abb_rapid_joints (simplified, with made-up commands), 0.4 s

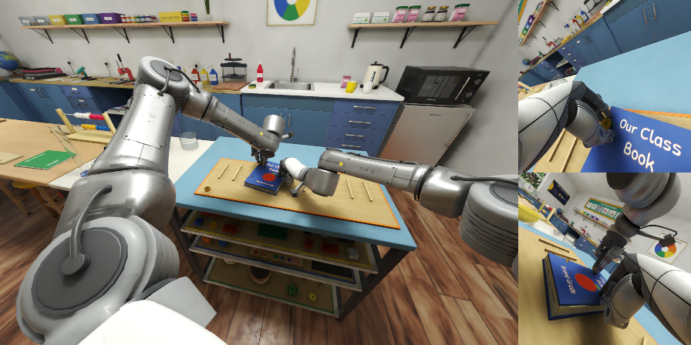R joints 96 8 -92 63 -140 6 -116, 632 348 40, 23 50 -83, 35 76 55, 0, tips 22 48 87, 18 55 136, 6 47 81, -11 36 72. L joints 101 74 -121 107 66 -72 125, 662 470 49, 0 0 -100, -41 -91 0, 23, tips 15 -30 135, 26 -69 136, 7 -69 136, -11 -44 71. Torso joints 575. Base. Camera 122 56 489, 63 50 -59, 62 -78 0
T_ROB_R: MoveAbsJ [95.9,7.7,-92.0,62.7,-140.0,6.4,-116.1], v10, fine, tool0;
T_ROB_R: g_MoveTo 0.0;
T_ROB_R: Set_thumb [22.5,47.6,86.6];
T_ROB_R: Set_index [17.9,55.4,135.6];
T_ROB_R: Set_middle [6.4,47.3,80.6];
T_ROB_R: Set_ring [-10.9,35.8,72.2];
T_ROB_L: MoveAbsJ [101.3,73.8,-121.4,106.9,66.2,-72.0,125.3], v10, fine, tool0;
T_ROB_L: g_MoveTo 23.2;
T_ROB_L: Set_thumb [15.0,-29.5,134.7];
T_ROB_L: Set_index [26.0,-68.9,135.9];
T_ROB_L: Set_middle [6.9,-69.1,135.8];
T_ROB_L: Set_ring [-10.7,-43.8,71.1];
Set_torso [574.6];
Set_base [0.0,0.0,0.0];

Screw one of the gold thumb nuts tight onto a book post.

T_ROB_R: MoveAbsJ [95.9,7.0,-93.0,61.7,-139.8,5.9,-115.8], v20, fine, tool0;
T_ROB_R: Set_thumb [22.8,47.6,86.5];
T_ROB_R: Set_index [18.8,51.4,134.4];
T_ROB_R: Set_middle [6.4,47.3,80.7];
T_ROB_R: Set_ring [-10.9,35.7,72.2];
T_ROB_L: MoveAbsJ [102.4,73.6,-123.0,106.9,66.4,-70.9,125.2], v20, fine, tool0;
T_ROB_L: g_MoveTo 2.0;
T_ROB_L: Set_thumb [17.5,-49.2,129.0];
T_ROB_L: Set_index [24.3,-58.0,132.9];
T_ROB_L: Set_middle [6.0,-58.9,132.2];
T_ROB_L: Set_ring [-10.7,-43.9,70.8];
Set_torso [573.4];
